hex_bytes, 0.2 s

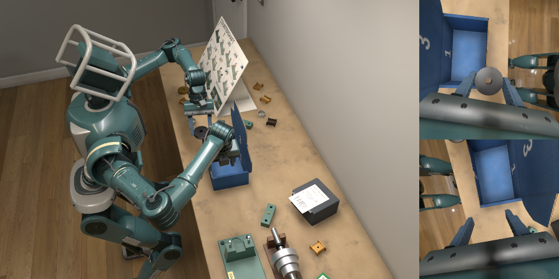R -33 1043 947, -6 97 25, 97 0 23, 70. L -105 1056 1137, 2 92 -38, -100 0 -3, 57. Base. Camera 1203, -5 69 72, 100 7 0

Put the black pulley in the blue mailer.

8008008008008008005DC80080080080080080091F7EB75B826
